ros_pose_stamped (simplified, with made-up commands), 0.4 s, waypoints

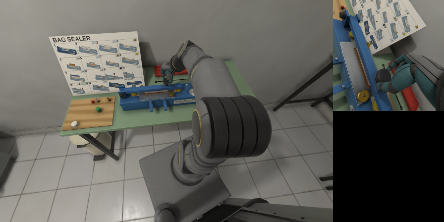R 424 -69 930, 0 0 -100, 98 21 0, 21, tips 14 15 104, 14 60 105, 6 38 53. Base. Head -25 57. Camera 3 129 1373, 49 -23 -84, -42 -91 0
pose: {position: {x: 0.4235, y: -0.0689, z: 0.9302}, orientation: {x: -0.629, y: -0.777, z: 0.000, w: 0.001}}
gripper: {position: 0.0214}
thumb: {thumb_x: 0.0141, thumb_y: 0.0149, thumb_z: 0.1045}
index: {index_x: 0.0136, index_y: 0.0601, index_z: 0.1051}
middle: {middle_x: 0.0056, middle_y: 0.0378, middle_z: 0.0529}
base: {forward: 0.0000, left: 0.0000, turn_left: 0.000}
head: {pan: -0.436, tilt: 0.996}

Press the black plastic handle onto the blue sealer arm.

pose: {position: {x: 0.4225, y: -0.0682, z: 0.9255}, orientation: {x: -0.626, y: -0.780, z: -0.001, w: 0.003}}
gripper: {position: 0.0062}
thumb: {thumb_x: 0.0159, thumb_y: 0.0360, thumb_z: 0.0994}
index: {index_x: 0.0157, index_y: 0.0398, index_z: 0.0992}
middle: {middle_x: 0.0056, middle_y: 0.0373, middle_z: 0.0536}
base: {forward: 0.0000, left: -0.0005, turn_left: 0.001}
